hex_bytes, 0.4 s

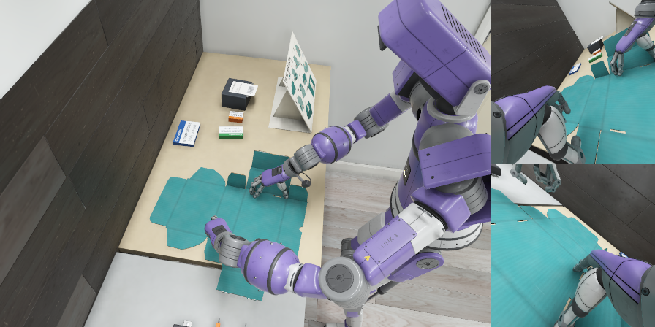R 105 1132 824, -2 100 0, -100 -2 4, 96, tips 16 -10 124, 21 102 125, 8 113 125, -13 106 122. L -64 1065 603, -8 98 16, 43 18 -88, 30, tips 16 -16 107, 16 -78 107, 6 -44 74, -10 -40 66. Base. Camera 1147, 1 76 65, 100 -1 0

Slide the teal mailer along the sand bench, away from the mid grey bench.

6907047A58048066E80007F87F17F68078297FB7E27C4801800800800800800800800800800AFE800800800800800800800800800800800800800800800
